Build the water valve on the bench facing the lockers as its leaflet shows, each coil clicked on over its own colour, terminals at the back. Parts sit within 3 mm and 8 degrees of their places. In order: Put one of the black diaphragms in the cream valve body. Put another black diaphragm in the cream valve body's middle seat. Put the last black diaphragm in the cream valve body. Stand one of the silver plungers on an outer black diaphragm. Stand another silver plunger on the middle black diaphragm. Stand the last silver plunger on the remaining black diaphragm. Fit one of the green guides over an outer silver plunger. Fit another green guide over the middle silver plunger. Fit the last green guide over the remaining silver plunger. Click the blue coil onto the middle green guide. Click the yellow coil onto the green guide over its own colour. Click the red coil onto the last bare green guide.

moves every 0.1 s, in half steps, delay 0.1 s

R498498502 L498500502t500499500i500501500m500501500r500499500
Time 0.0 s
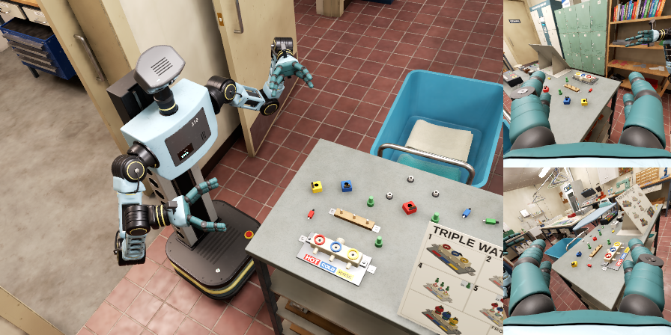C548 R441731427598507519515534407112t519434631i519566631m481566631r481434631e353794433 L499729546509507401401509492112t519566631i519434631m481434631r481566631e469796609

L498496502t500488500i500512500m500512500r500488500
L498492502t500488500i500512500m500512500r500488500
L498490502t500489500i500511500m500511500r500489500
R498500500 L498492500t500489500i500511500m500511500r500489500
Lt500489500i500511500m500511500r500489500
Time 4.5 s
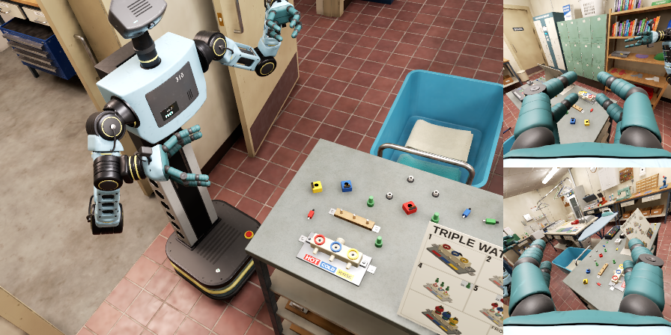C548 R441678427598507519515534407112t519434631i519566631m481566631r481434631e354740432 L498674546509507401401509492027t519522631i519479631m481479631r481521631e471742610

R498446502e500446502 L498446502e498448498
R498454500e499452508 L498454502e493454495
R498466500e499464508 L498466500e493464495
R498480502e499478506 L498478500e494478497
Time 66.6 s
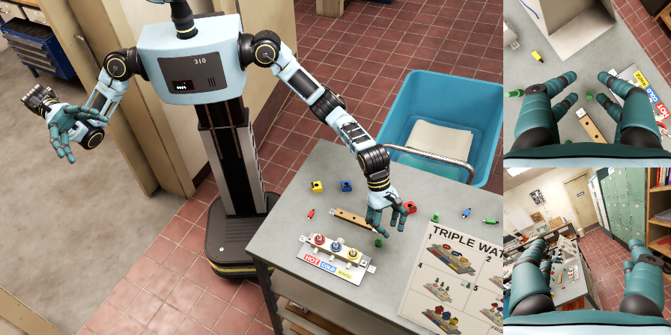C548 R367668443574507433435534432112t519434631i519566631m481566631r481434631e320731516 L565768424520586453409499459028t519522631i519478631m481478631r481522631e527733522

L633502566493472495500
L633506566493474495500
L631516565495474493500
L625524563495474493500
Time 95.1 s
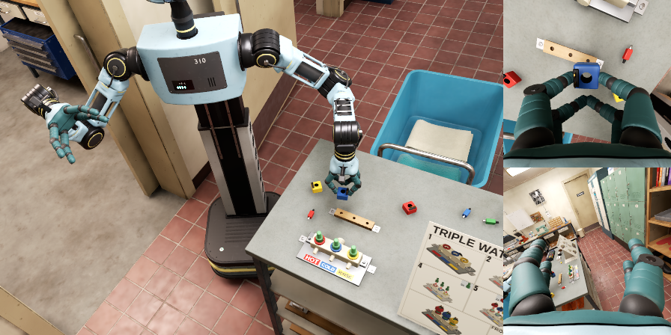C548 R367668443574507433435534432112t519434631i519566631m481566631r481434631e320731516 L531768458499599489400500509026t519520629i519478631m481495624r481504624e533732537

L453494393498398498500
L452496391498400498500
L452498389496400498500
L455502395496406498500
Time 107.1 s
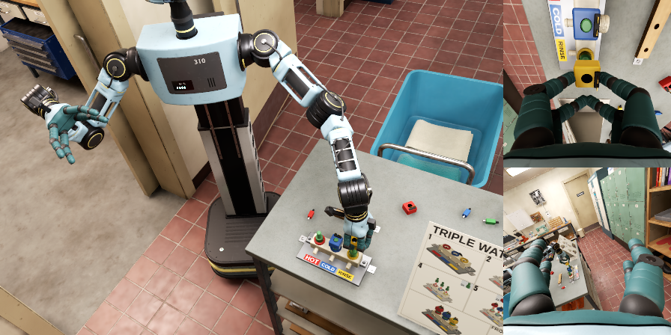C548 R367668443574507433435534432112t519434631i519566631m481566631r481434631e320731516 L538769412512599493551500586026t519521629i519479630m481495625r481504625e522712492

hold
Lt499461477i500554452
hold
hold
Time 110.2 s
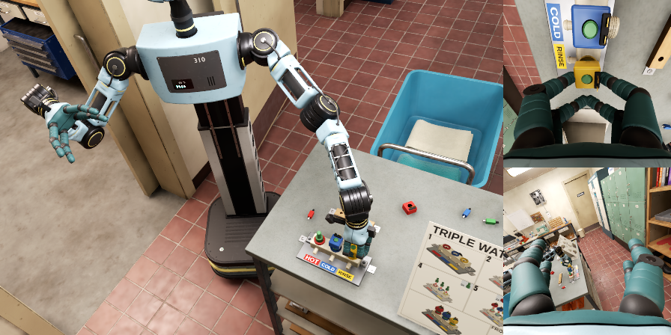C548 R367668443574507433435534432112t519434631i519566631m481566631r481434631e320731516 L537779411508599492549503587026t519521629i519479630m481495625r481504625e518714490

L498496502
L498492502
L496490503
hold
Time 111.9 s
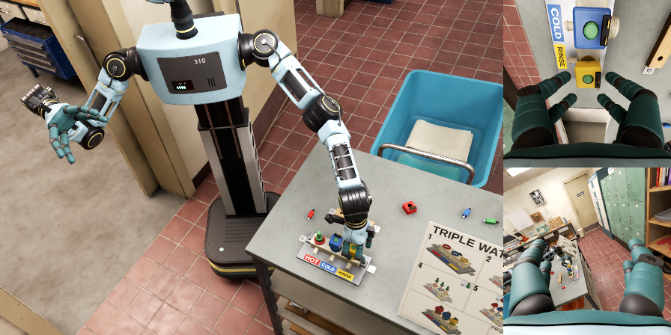C548 R367668443574507433435534432112t519434631i519566631m481566631r481434631e320731516 L537778411509599492549503587047t518532631i519469631m481473630r481526630e520714491

hold
L499480504500498500500t500502500i500497500m500496500r500504500
L505462509500494498500
L527446528499484496500
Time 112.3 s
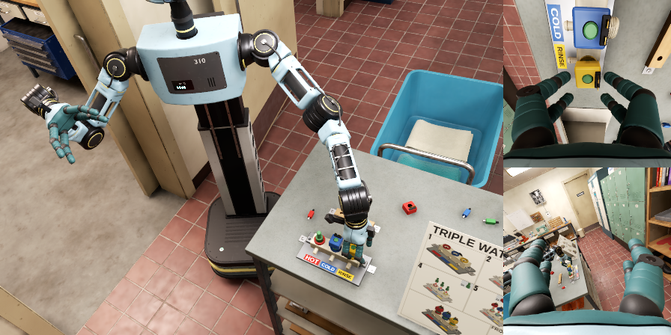C548 R367668442574507433435534432112t519434631i519566631m481566631r481434631e320731516 L537777411509599492549502587047t519532631i519468631m481469631r481531631e521714492

L550442549497472492500
L575454572496464487500
L590468586496458485500
L599482594498456486500
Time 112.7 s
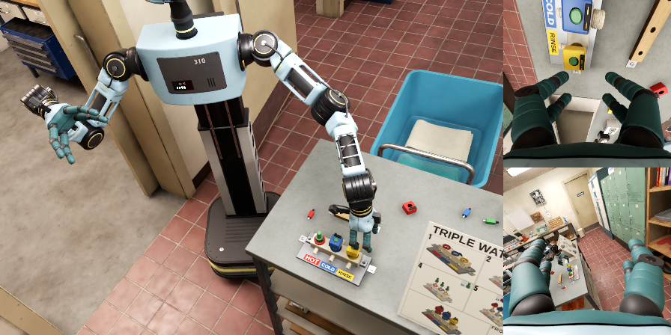C548 R367668443574507433435534432112t519434631i519566631m481566631r481434631e320731516 L546769419515598492535502594050t519533631i519467631m481468631r481532631e531714502

L602492596498456484500
L602498596500456484500
L600504596500454484500e544474562
L600508596502454484500
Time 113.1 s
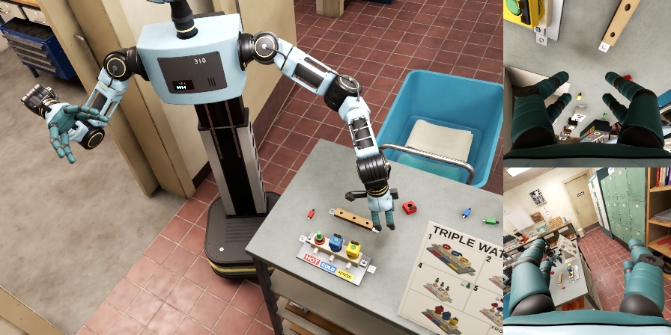C548 R367668443574507433435534432112t519434631i519566631m481566631r481434631e320731516 L563768434525597496511501599050t519533631i519467631m481468631r481533631e540711514

L598516596502454482500
L595528591504456482500
L588540586504456482500
L572552570504460484500
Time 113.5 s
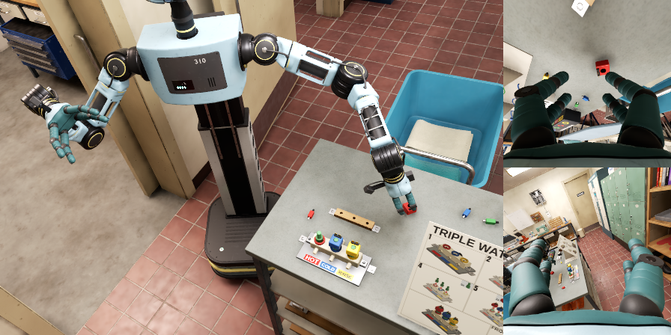C548 R367668443574507433435534432112t519434631i519566631m481566631r481434631e320731516 L579771449534594505486500599050t519533631i519467631m481468631r481533631e544708521

L552558553504466486500
L530554532503476490500
L514544518503484492500
L503526508
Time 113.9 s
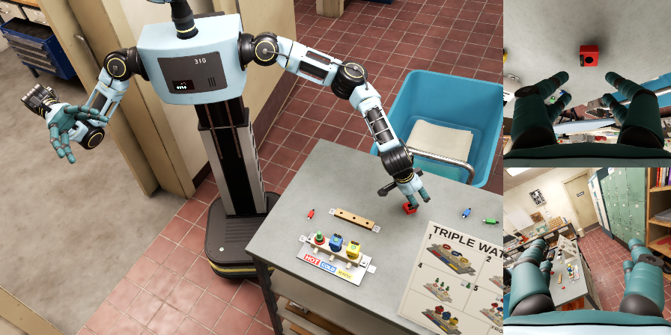C548 R367668443574507433435534432112t519434631i519566631m481566631r481434631e320731516 L588780457538591513468500595050t519533631i519467631m481468631r481533631e542711520

hold
hold
hold
hold
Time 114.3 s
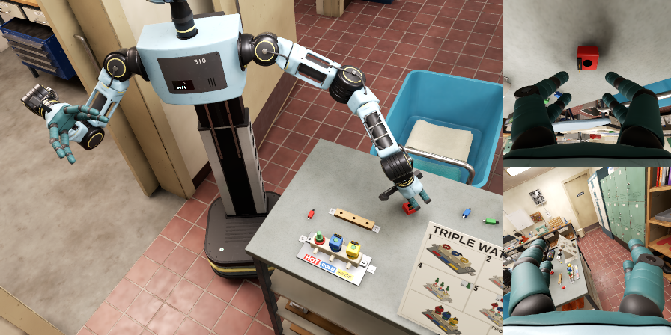C548 R367668443574507433435534432112t519434631i519566631m481566631r481434631e320731516 L588783458539591515466500594050t519533631i519467631m481468631r481533631e541712519

L499504504
L503508504500502500500
L505516505500504500500
L505522505
L503534504
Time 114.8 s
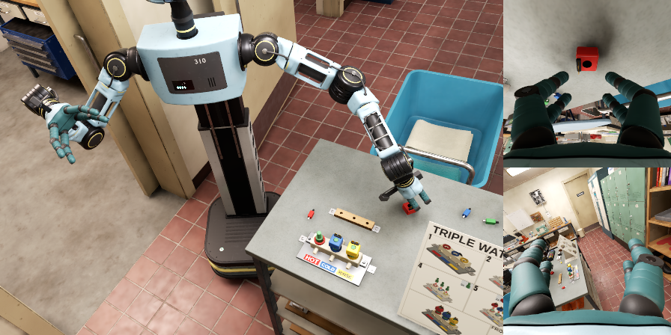C548 R367668443574507433435534432112t519434631i519566631m481566631r481434631e320731516 L589785458539591514467499594050t519533631i519467631m481468631r481533631e541713519

L499542504t500494500i500506500m500506500r500494500
L498538502t500488500i500512500m500511500r500489500
L498526502t500492500i500508500m500508500r500492500
Li500507499m500507499r500493499
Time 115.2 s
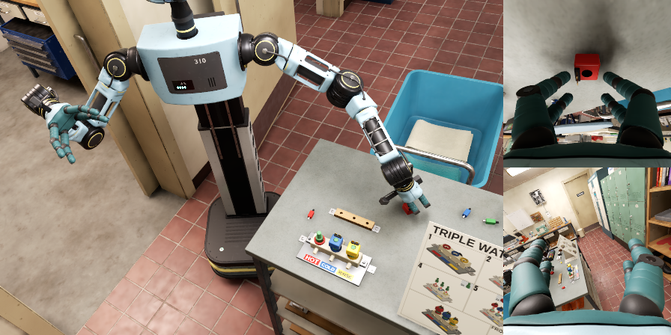C548 R367668443574507433435534432112t519434631i519566631m481566631r481434631e320731516 L589791458539591514467499594035t519525631i519474631m481474631r481526631e539716517

Lt500492498i500514496m500515496r500485496
Lt500486495i500523492m500522492r500478492
L499500504t500485495i500522492m500520492r500480492
Lt500483494i500524491m500515494r500486494
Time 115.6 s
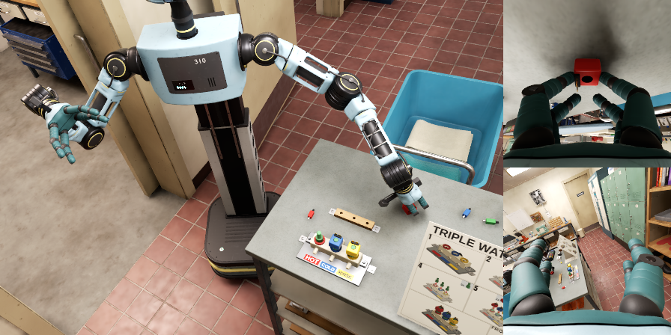C548 R367668443574507433435534432112t519434631i519566631m481566631r481434631e320731516 L589792458540591514467500595028t519522630i519478630m481491626r481509626e538717517

Lt500484495m500507498r500493498
L498490502498498500500t500474489i500538481m500519489r500481489
L498472502500492500500t500463478i500551461m500533471r500466471
L490446501500476500500t500461475i500553455m500535466r500465466
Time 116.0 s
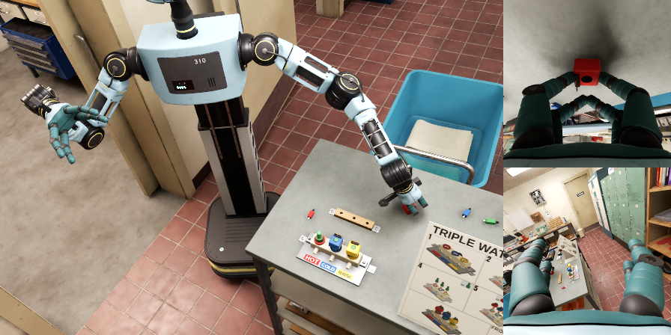C548 R367668442574507433435534432112t519434631i519566631m481566631r481434631e320731516 L589791458539591514466500594027t519521630i519478630m481495625r481505625e539716517

L476420499500452500500t500460475i500554454m500536466r500464466
L455406492500432498500
L430404483500418498500
L407414474500410498500i500554453
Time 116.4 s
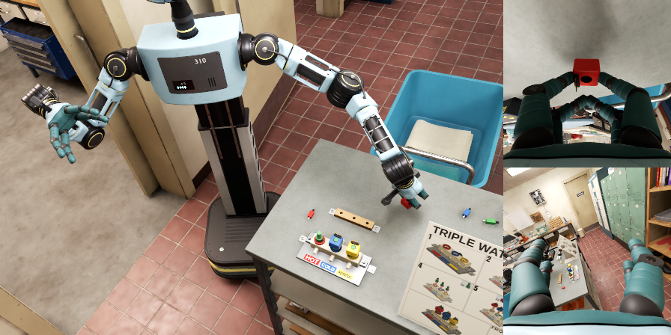C548 R367668443574507433435534432112t519434631i519566631m481566631r481434631e320731516 L583778457533591525439500579026t519520629i519478630m481495625r481504625e539713514

L391430470500408500500
L380444464500406500500
L374456461502408500500
L370466459502408500500e450496433
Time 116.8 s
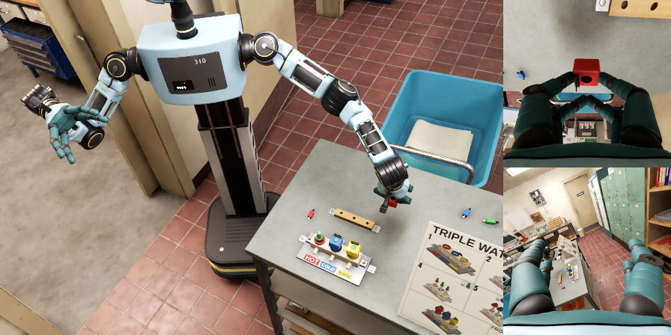C548 R367668442574507433435534432112t519434631i519566631m481566631r481434631e320731516 L565768452516591538408501538026t519520629i519478630m481495625r481504625e533714504

L368476459502408500500e461486442
L368482457502408500500e467480455
L370486457502410500500e471484462
L371490455500410500500e472494470
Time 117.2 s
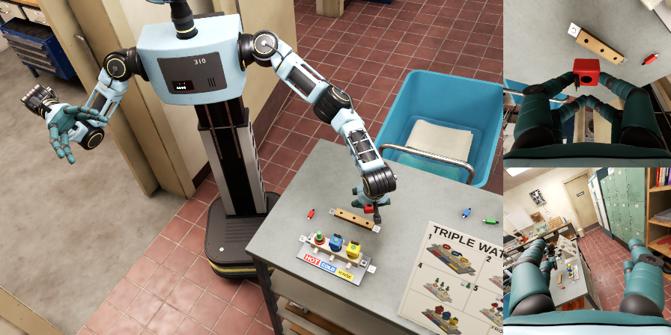C548 R367668442574507433435534432112t519434631i519566631m481566631r481434631e320731516 L544765444496591542401501488026t519520629i519478630m481495625r481504625e527712496

L371494455500410500500
L371498453500410502500e474514484
L373500453500410502500e479520493
L383504456500416502500e482524498
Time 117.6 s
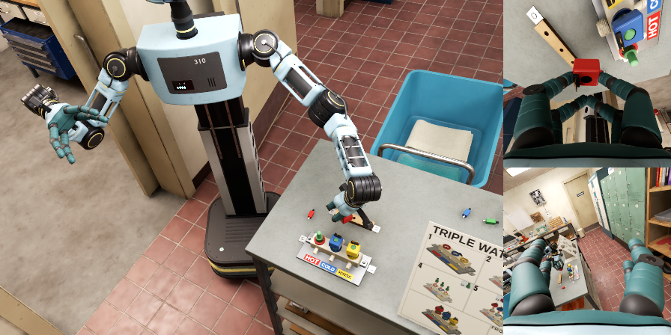C548 R367668443574507433435534432112t519434631i519566631m481566631r481434631e320731516 L523765436477591534418501442026t519520629i519478630m481495625r481504625e523714494

L394508462500424502500
L419512469500440502500
L444518481498458502500
L469518490498474502500
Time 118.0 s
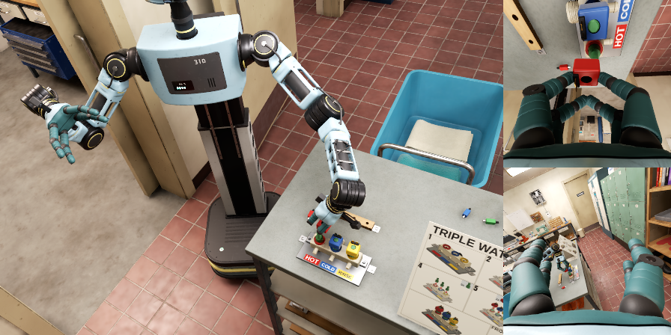C548 R367668443574507433435534432112t519434631i519566631m481566631r481434631e319731516 L508767431466591524444500417026t519520629i519478630m481495625r481504625e521718494

L486512496
L494504499
hold
hold
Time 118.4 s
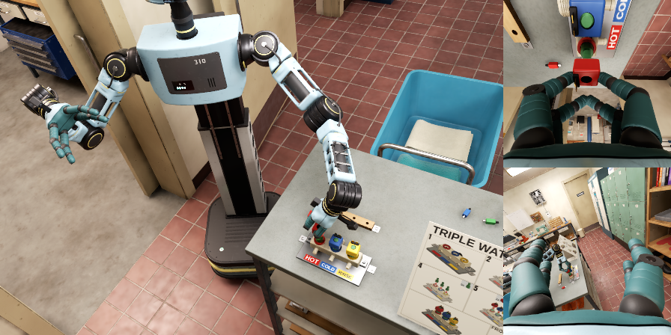C548 R367668443574507433435534432112t519434631i519566631m481566631r481434631e319731516 L506768430464591521449500414026t519520629i519478630m481495625r481504625e521719495

hold
L499500504
L499504504500502500500
L499510504
L500516502
L500522502
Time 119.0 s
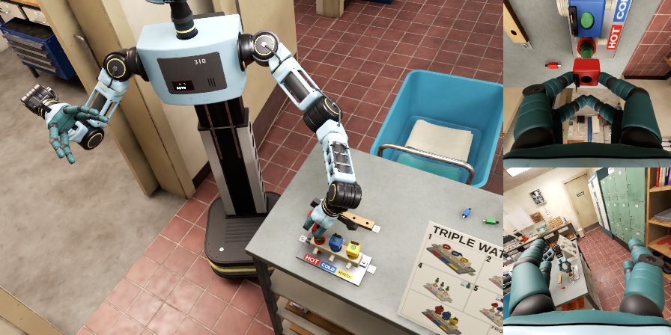C548 R367668443574507433435534432112t519434631i519566631m481566631r481434631e319731516 L506769430464591522448500414026t519520629i519478630m481495625r481504625e520720495

L500526502
L501528504
L501528504
L501528504
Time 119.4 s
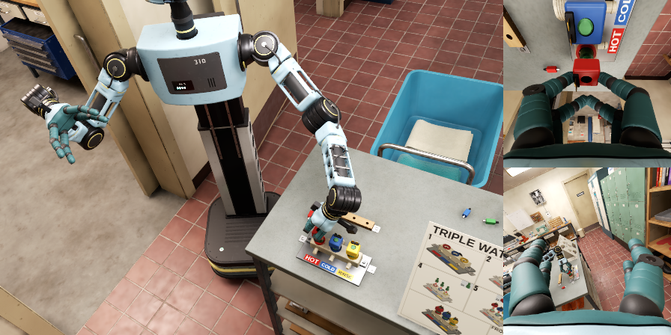C548 R367668442574507433435534432112t519434631i519566631m481566631r481434631e319731516 L506774430464591522448500415026t519520629i519478630m481495625r481504625e519720494

L500526502
L500522502
L500518502t500461477
L500522502
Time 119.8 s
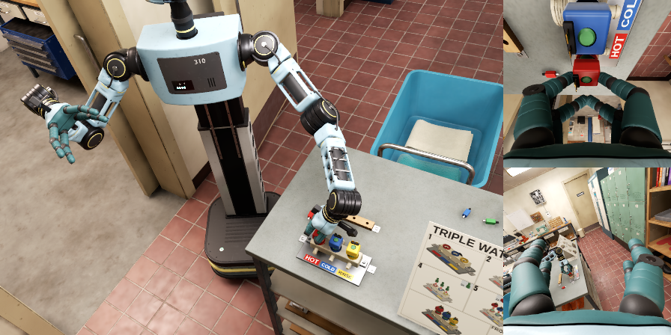C548 R367668443574507433435534432112t519434631i519566631m481566631r481434631e320731516 L506777430464591521448500414026t518520629i519478630m481495625r481504625e518721494

L500524502
Lt500461475i500554454
hold
hold
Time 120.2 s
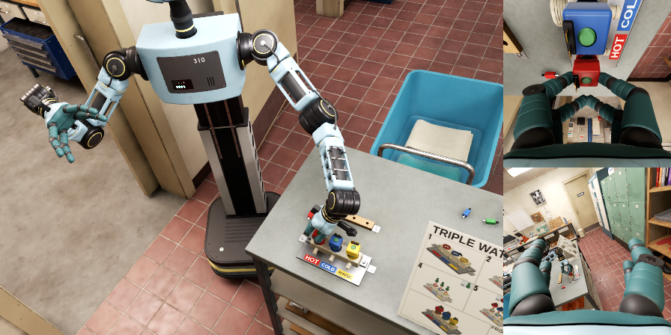C548 R366668443574507433435534432112t519434631i519566631m481566631r481434631e320731516 L506777430465591521448500414026t518520629i519478630m481495625r481504625e517721493

L502512502
L502504502
L502498502
L500492502
hold
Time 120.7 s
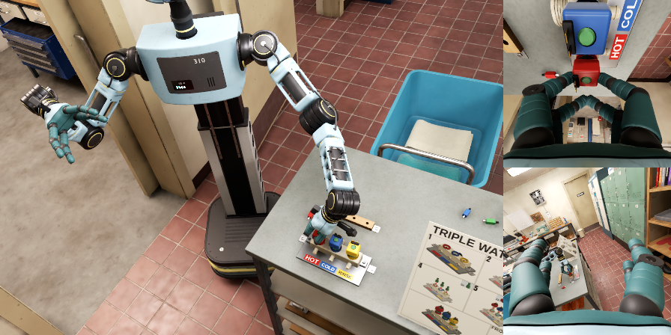C548 R367668443574507433435534432112t519434631i519566631m481566631r481434631e319731516 L506777430465591522448500414026t518520629i519478630m481495625r481504625e518721494

hold
hold
hold
hold
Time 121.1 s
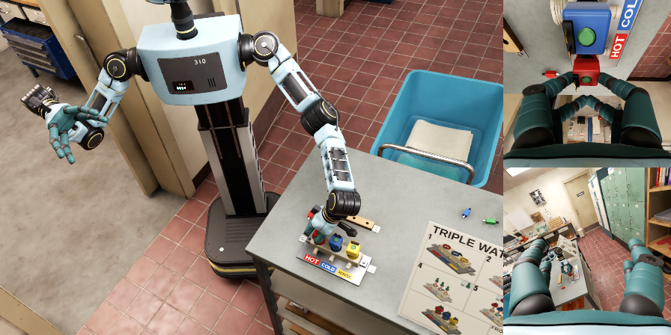C548 R367668442574507433435534432112t519434631i519566631m481566631r481434631e319731516 L506777430464591522448500414027t518520629i519477631m481495625r481505625e518721494

L500496502t500478491i500535483m500521486r500479486
L500498502t499500500i500500499m500499500r500499500
Lt500502500i500498500m500498500r500502500
Lt500504500i500496500m500497500r500504500
Lt500509500i500492500m500486502r500515502
Lt500510501i500491500m500482504r500518504
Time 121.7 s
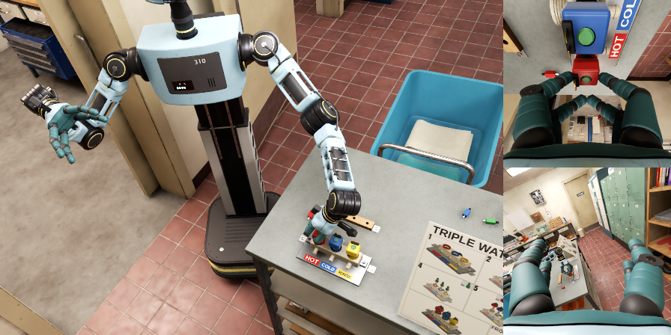C548 R367668443574507433435534432112t519434631i519566631m481566631r481434631e319731516 L506777430464591522448500414037t518525630i519472631m481490626r481510626e518721494

Lt500505501i500495500m500482504r500518504
Li500500501m500488503r500512503
Lm500493502r500508502
Li500502500m500496501
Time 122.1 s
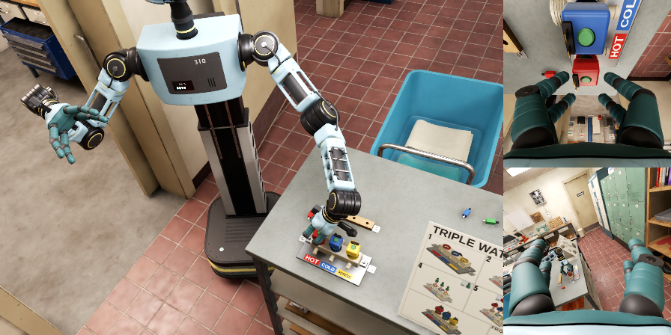C548 R367668443574507433435534432112t519434631i519566631m481566631r481434631e319731516 L506777430464591522448500415046t518531631i519468631m481472631r481528630e518721494

L499490504t501510501i500491500m500487501r500513501
L500474502m500488500
L499446506
L498416512
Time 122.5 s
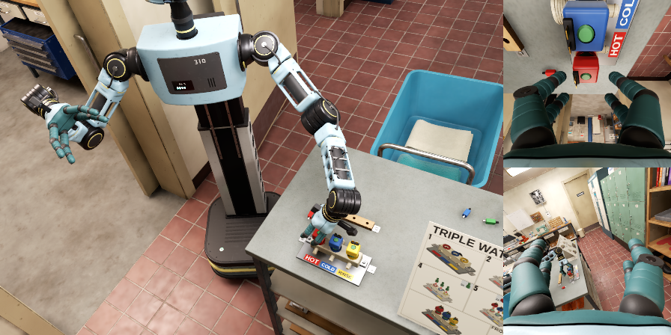C548 R367668442574507433435534432112t519434631i519566631m481566631r481434631e319731516 L506773430464591521448500414062t519540632i519461631m481461631r481539631e519720495

L496396530e537484523
L491392553e557478542
L486404573e571470556
L485426583502502500500e575462562
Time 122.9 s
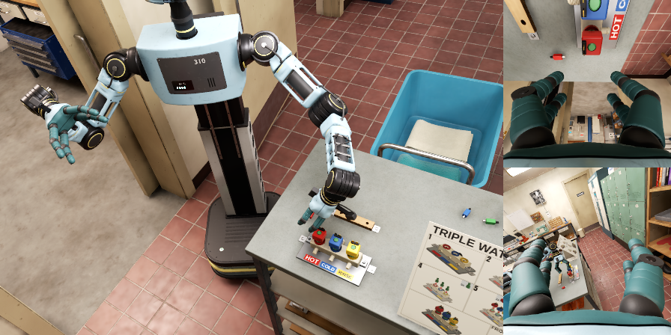C548 R367668442574507433435534432112t519434631i519566631m481566631r481434631e320731516 L505757436464591520448499414064t519540632i519460631m481460631r481540631e528718501

L486448577e563462555
L488464561e545468542
L491478541e529476526
hold
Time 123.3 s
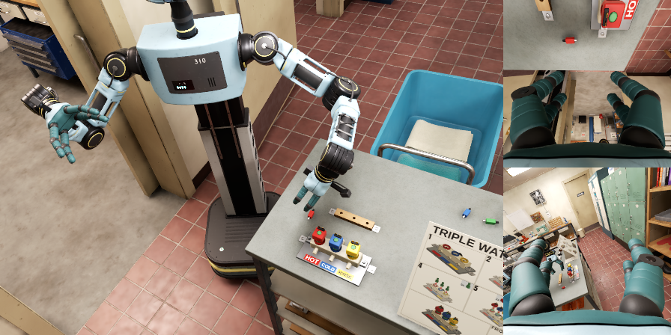C548 R367668443574507433435534432112t519434631i519566631m481566631r481434631e320731516 L503750446465591521448499415064t519540632i519460631m481460631r481540631e537712509

hold
hold
hold
hold
hold
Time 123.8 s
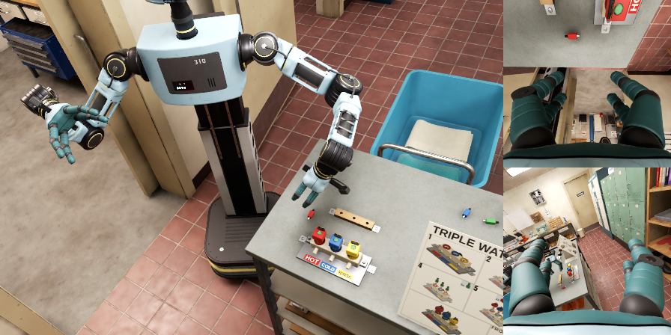C548 R367668443574507433435534432112t519434631i519566631m481566631r481434631e319731516 L503750447464591522448500415064t519540632i519460631m481460631r481540631e538711510

hold
L502500502
hold
hold
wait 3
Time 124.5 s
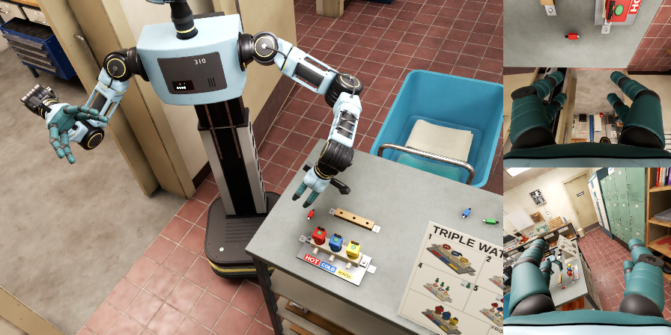C548 R367668443574507433435534432112t519434631i519566631m481566631r481434631e319731516 L503750447464591522448500415064t519540632i519460631m481460631r481540631e538711510

hold
hold
hold
hold
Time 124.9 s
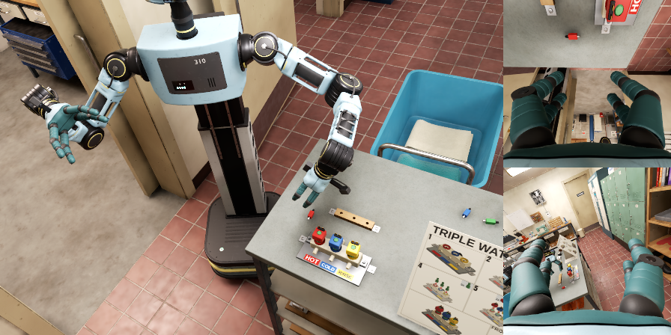C548 R367668443574507433435534432112t519434631i519566631m481566631r481434631e319731516 L503750447464591522448500415064t519540632i519460631m481460631r481540631e538711510

done
